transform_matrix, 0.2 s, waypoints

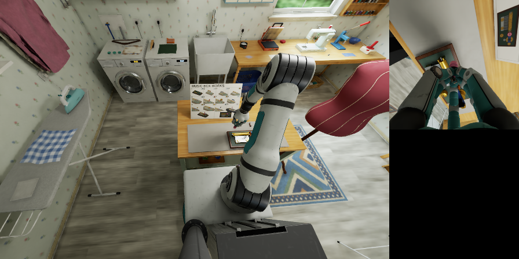R 528 -177 149, 1 1 -100, 25 -97 0, 4, tips 0 -12 147, 9 -4 147, 6 6 148, -6 7 148, -11 -4 148. Base. Camera 3 194 941, 53 -5 -84, -9 -100 1
matrix: 0.969 0.247 0.007 0.528 0.247 -0.969 0.006 -0.177 0.008 -0.004 -1.000 0.149; gripper: 0.004; thumb: 0.000 -0.012 0.147; index: 0.009 -0.004 0.147; middle: 0.006 0.006 0.148; ring: -0.006 0.007 0.148; little: -0.011 -0.004 0.148
base: 0.000 0.000 0.000

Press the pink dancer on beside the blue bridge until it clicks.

matrix: 0.992 0.127 -0.001 0.497 0.127 -0.992 -0.003 -0.280 -0.002 0.003 -1.000 0.147; gripper: 0.000; thumb: 0.000 -0.002 0.141; index: -0.005 0.002 0.138; middle: -0.005 -0.006 0.139; ring: 0.005 -0.006 0.138; little: 0.008 0.002 0.136
